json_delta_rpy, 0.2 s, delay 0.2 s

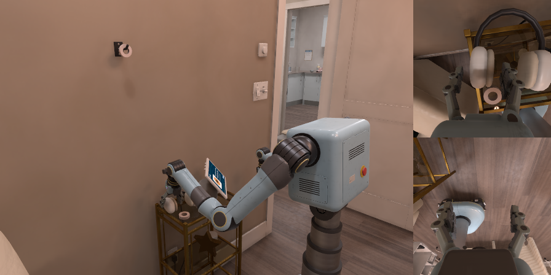R 495 -241 641, -11 0 -99, 0 -100 0, 104. L 599 383 748, 37 -7 -93, -18 -98 0, 76. Camera -445 1075 1451, 71 -64 -29, -67 -74 -1

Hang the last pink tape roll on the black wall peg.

{"left": {"position": {"x": -27.4, "y": -6.5, "z": 5.0}, "rotation": {"roll": -0.1, "pitch": -0.7, "yaw": 2.3}}}
